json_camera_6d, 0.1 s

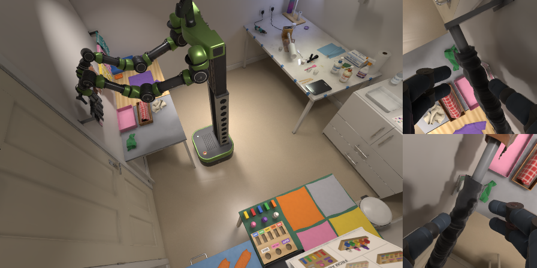R -814 -345 1382, -13 58 80, 63 -58 52, 45, tips 0 -32 145, 12 30 146, -12 30 146. L -755 -207 1287, -13 60 79, -98 -22 1, 44, tips 0 31 146, 12 -30 147, -12 -30 147. Base. Camera 1595, -11 -52 -85
{"right": {"position": [-0.814, -0.345, 1.382], "rotation": [-0.767, -0.569, 0.294, 0.629, -0.579, 0.519], "gripper": 0.045, "thumb": [0.000, -0.032, 0.145], "index": [0.012, 0.030, 0.146], "middle": [-0.012, 0.030, 0.146]}, "left": {"position": [-0.755, -0.207, 1.287], "rotation": [-0.178, 0.769, -0.614, -0.975, -0.220, 0.007], "gripper": 0.044, "thumb": [0.000, 0.031, 0.146], "index": [0.012, -0.030, 0.147], "middle": [-0.012, -0.030, 0.147]}, "base": [0.000, 0.000, 0.000]}

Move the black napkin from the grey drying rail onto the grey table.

{"right": {"position": [-0.820, -0.342, 1.379], "rotation": [-0.761, -0.570, 0.310, 0.638, -0.573, 0.515], "gripper": 0.044, "thumb": [0.000, -0.031, 0.145], "index": [0.012, 0.030, 0.147], "middle": [-0.012, 0.031, 0.147]}, "left": {"position": [-0.759, -0.206, 1.286], "rotation": [-0.172, 0.781, -0.600, -0.978, -0.206, 0.012], "gripper": 0.045, "thumb": [0.000, 0.031, 0.146], "index": [0.012, -0.031, 0.147], "middle": [-0.012, -0.030, 0.146]}, "base": [0.000, 0.000, 0.000]}
